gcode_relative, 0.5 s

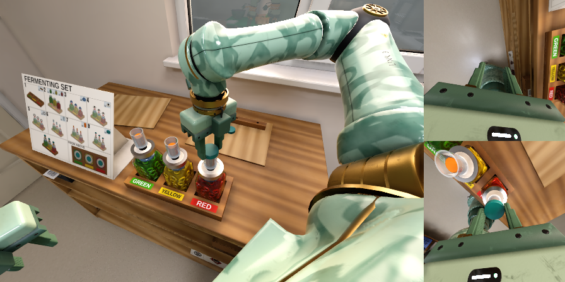R 353 -223 221, -1 0 -100, 1 -100 0, 42. L 403 149 168, 17 2 -98, 9 -100 0, 40. Base. Head -40 45. Camera 142 -52 521, 54 -45 -71, -64 -77 0

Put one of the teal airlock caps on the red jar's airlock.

T1 G91 G1 X-0.3 Y0.1 Z-1.3 A0.0 B0.0 C0.0 S56.9
